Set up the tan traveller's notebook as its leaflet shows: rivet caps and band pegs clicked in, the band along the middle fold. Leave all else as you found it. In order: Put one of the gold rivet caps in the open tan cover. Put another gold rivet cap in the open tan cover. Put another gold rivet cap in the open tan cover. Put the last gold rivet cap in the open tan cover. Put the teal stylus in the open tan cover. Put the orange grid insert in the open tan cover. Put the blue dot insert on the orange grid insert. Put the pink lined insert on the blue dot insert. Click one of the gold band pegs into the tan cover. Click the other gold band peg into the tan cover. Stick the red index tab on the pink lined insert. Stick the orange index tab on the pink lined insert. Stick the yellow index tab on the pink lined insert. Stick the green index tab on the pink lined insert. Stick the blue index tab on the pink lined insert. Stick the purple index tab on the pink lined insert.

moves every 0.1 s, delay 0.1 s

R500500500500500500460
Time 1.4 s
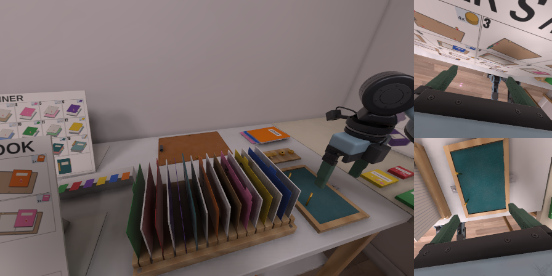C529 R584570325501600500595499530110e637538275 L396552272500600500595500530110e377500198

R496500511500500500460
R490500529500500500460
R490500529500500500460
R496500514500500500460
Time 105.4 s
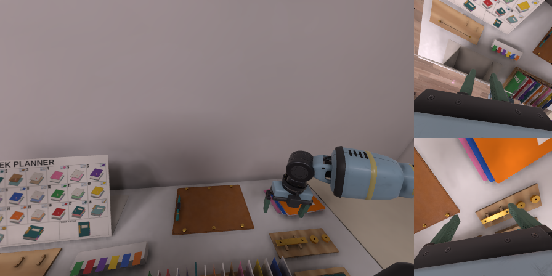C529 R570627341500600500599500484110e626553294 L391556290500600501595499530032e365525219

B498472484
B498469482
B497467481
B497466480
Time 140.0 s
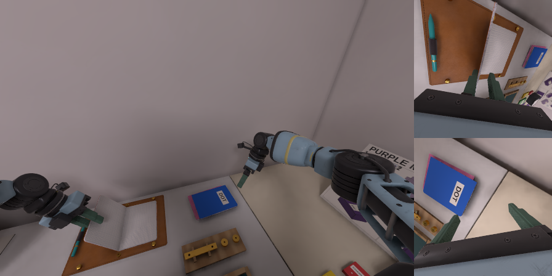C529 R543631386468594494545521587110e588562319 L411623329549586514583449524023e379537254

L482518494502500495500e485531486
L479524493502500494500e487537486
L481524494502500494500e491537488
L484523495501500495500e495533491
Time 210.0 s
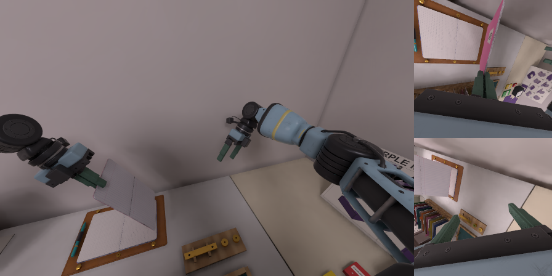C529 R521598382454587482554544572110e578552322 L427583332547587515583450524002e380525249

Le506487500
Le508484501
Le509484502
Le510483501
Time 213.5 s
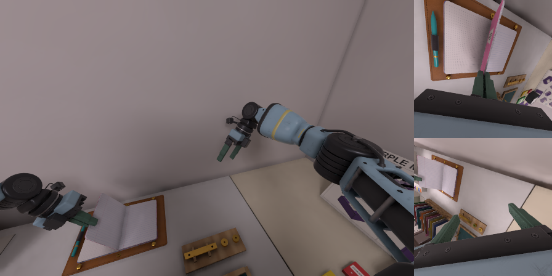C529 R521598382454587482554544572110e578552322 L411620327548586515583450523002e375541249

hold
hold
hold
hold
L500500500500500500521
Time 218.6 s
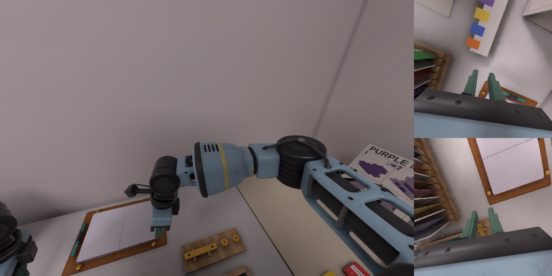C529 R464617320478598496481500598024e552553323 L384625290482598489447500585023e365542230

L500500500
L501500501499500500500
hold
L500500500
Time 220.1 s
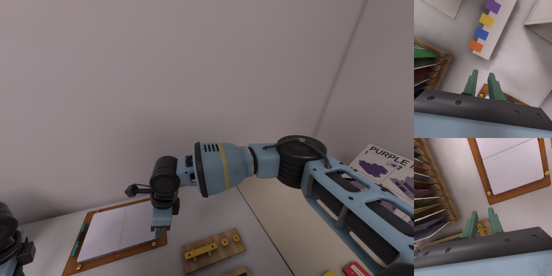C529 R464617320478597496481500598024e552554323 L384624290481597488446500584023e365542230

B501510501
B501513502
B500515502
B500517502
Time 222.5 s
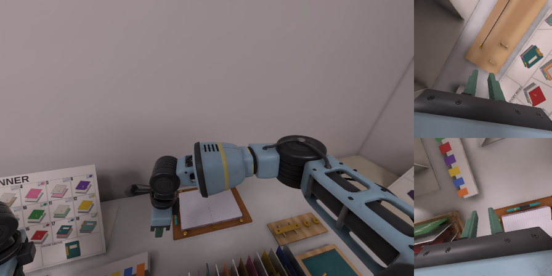C529 R464617320478598496481500598024e552553323 L384625290481597488446500584023e365542230

B501538505
B501537505
B501536505
B501534505
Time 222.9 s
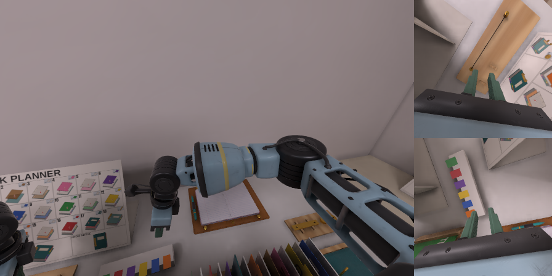C529 R464617320478598496481500598024e555553323 L384625290481597488446500584023e368542231

B501533505
B501532504
B500530504
B500529504
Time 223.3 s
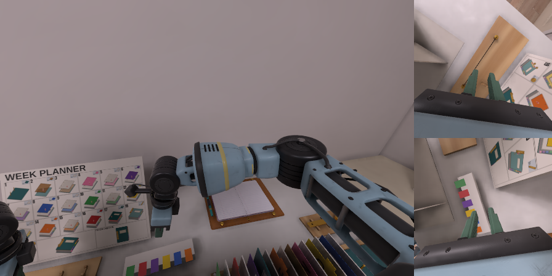C529 R464617320478598496481500598024e553553323 L384625290481597488446500584023e366542230

B501527504
B501525503
B501523503
B501520503
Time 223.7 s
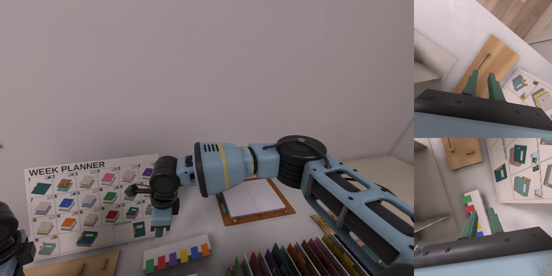C529 R464617320478598496481500598024e553553323 L384625290481597488446500584023e366542230

B500518503
B500516502
B500514502
B500511502
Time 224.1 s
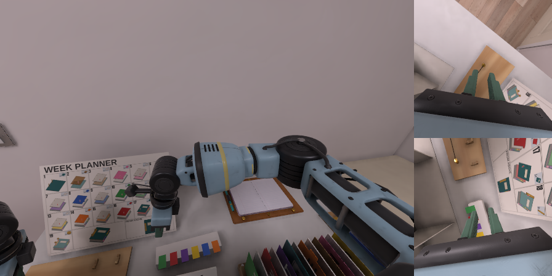C529 R464617320478598496481500598024e553554323 L384625290481597488446500584023e366542231

B501509501
B501506501
B500503500
hold
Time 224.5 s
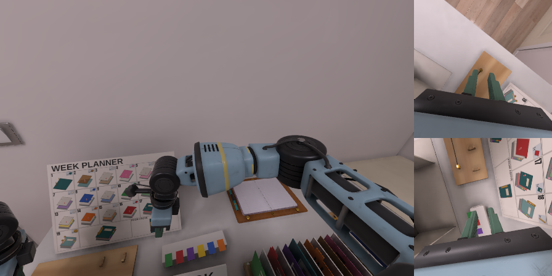C529 R464617320478598496481500598024e553553323 L384625290481597488446500584023e366542230

hold
hold
hold
R484510490 L500512500
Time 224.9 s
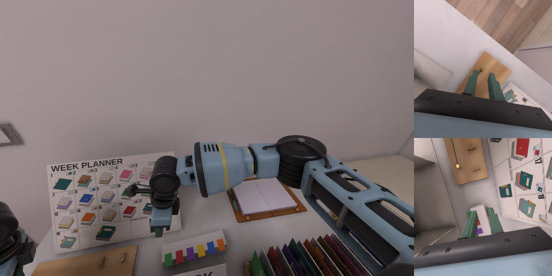C529 R464617320478598496481500598024e552553323 L384625290481597488446500584023e366542230

R468519480 L500524500
R462523476 L499530500
R462522477 L499527500e501518504
R464522476 L500516500e500514501
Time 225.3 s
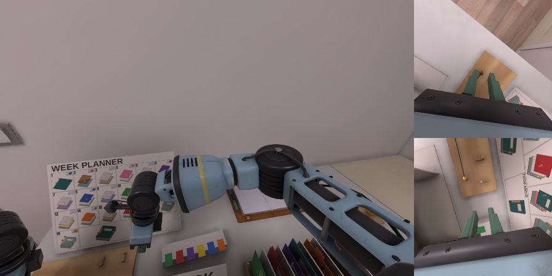C529 R449627311479598495481501598024e537560319 L384636290481597487446501584023e366549233

R464522476
R463522476e462513479
R465520478e465511478
R479512487e480507486
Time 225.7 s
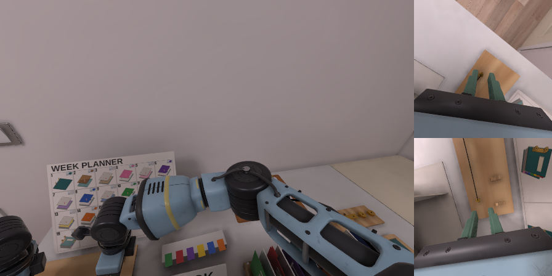C529 R433636301479598495481501598024e520566310 L384637290481597488446500584023e366550233

L500500500
hold
hold
hold
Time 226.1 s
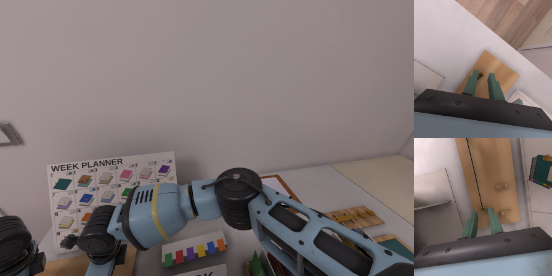C529 R431637300478598496481500598024e518566308 L384637290481597488446500584023e366550233

hold
R500508500 L501506499
R500515500500500501500 L503512499
R500515499 L502513499
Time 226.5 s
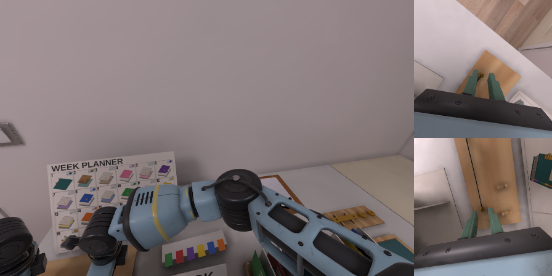C529 R431640300478597496481500598024e518569308 L384640290482597488446500584023e366551234

R500511500 L500510500
R500510500 L500509500
R500510499 L500509500
R500507499 L500506500
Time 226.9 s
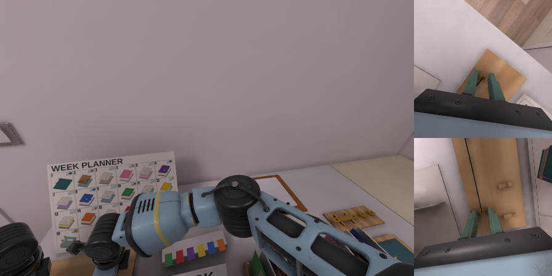C529 R431645299478597496481500598024e518571307 L384644290481597488446500584023e367553235

hold
hold
R500498500 L500499500
R499495500 L500495500
R499495501 L500494500
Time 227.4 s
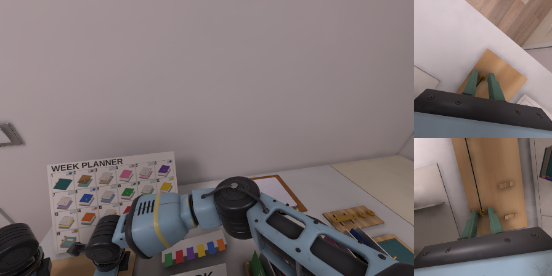C529 R431645299478597496481500598024e518571307 L385643290481597488446500584023e367553234

L501497500
hold
hold
R500500500500500500476 L499500500500500501477
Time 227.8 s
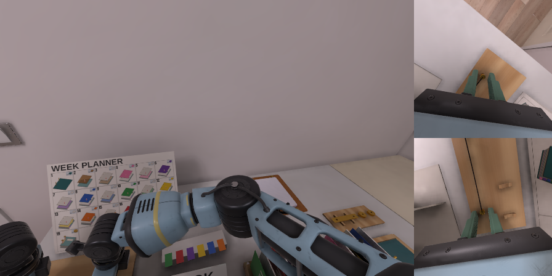C529 R431644300478597496481500598024e518571307 L385642290482598488446500584023e367552234

hold
hold
R500500500
R500499500
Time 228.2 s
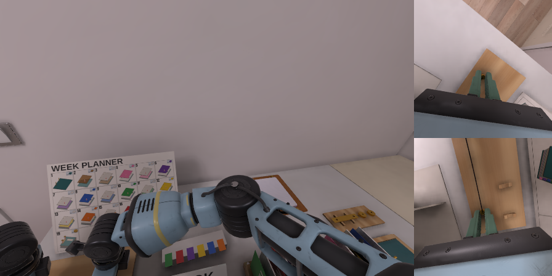C529 R431644299478597496481500598010e518571307 L385642290481597488446500584010e367552234

R500497500 L500497500
R500492500 L500492500
R500484500 L501484500
R501476500e502483505 L502476501
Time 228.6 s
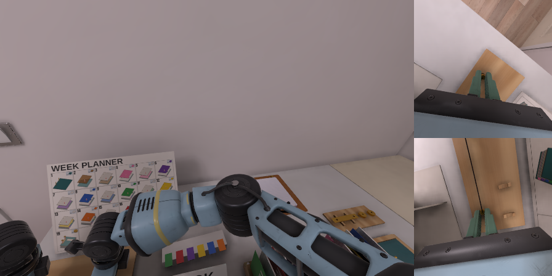C529 R431642299478597496481500598010e518570307 L384641290481597488446500584010e367552234

R506467502e507477510 L506466503
R512460504e513475513 L511459505e500481499
R514456504 L514456505e501480500
R514455504 L514455505500500499500e502480500
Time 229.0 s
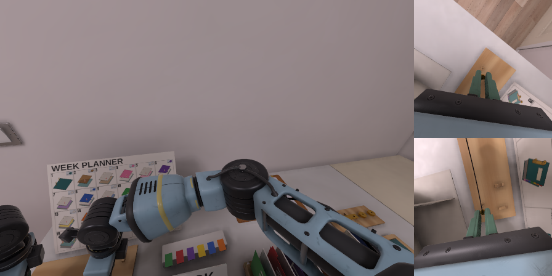C529 R434628300477597496482500598010e522561312 L387626291481597488446499584010e366546232

R514456504 L514456504
R513456504 L514456505
R513456504 L514456506
R512459504 L513459505
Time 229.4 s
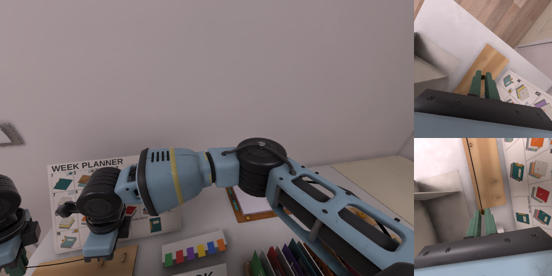C529 R441606303477597496482500598010e530548317 L394604293481598488446500584010e368536233

R508475503500500499500 L507475502
L502492501
hold
R499500500
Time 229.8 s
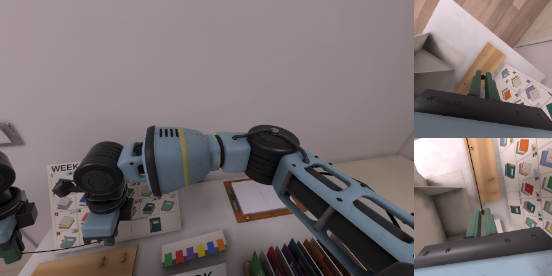C529 R443597303478597496481500598010e531545317 L397595294481597488446500584010e368534234

hold
hold
hold
R500499500
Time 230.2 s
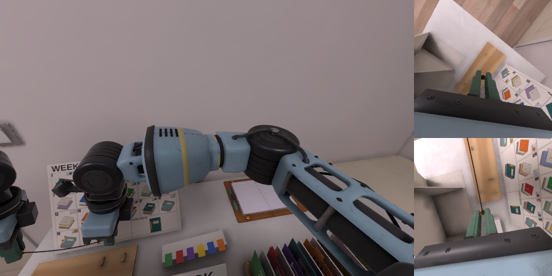C529 R443597303478597496482500598010e531544317 L397595294481597488446500584010e368533234

hold
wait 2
B500499499
B500496496
L501500500 B501492492
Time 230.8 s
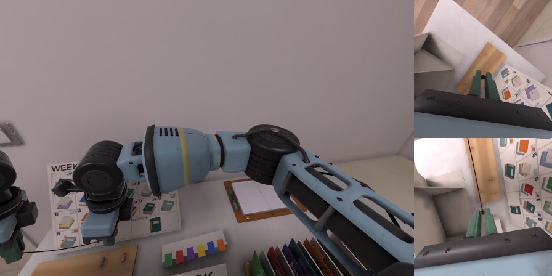C529 R443596303478597496481500598010e532544317 L397595294481597488446500584010e368533234

B502488488
B502484485
B502480481
B503477477
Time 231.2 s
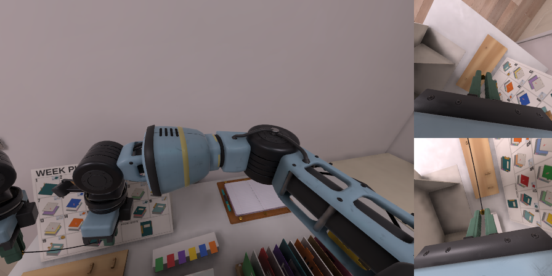C529 R443596303478597496482500598010e532544317 L397595294481597488446500584010e369534234

R501500500 B503474474
B503471471
B503469469
B503467467
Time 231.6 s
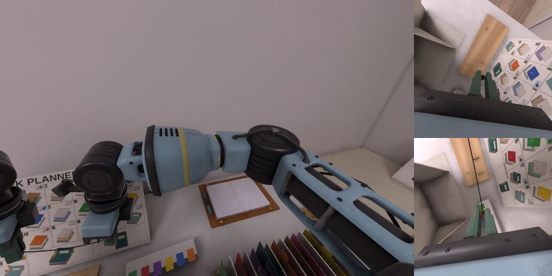C529 R443596303478597496482500598010e535544318 L397595294481597488446500584010e370533236

B504465465
B504463463
B504463463
B503463463
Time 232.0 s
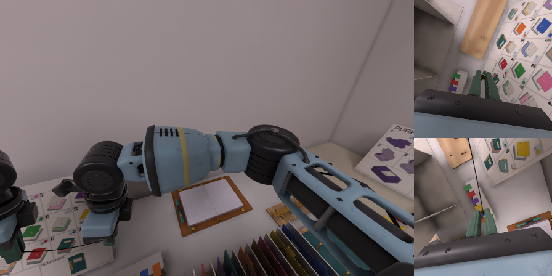C529 R443596303478597496482500598010e532544317 L397595294481597488446500584010e368533234

B503463464
B504463464
B504464464
B504466465
